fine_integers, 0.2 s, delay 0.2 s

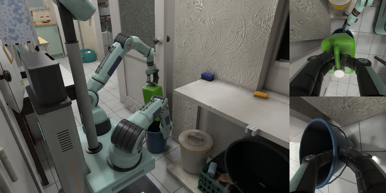R 668 238 260, 37 54 -75, -8 -79 -61, 4, tips 0 -13 176, 15 12 178, -15 15 178. L 675 380 690, 12 -2 -99, -98 -16 -11, 0, tips 0 9 176, 15 -4 177, -15 -7 178. Camera -247 -807 1354, 51 73 -46, 81 -59 -4
66770,23828,25971,-24613,2649,-4367,428,0,-1320,17580,1517,1202,17763,-1517,1513,17754,67528,37959,69048,-23434,19982,-1607,0,0,929,17550,1517,-439,17746,-1517,-681,17814

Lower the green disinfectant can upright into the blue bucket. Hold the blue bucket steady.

66763,23838,26145,-24522,2598,-4350,0,0,-520,17278,1517,602,17463,-1517,917,17555,67751,38078,70701,-23276,19830,-1737,0,0,-1571,16011,1517,1631,16601,-1517,1376,16629
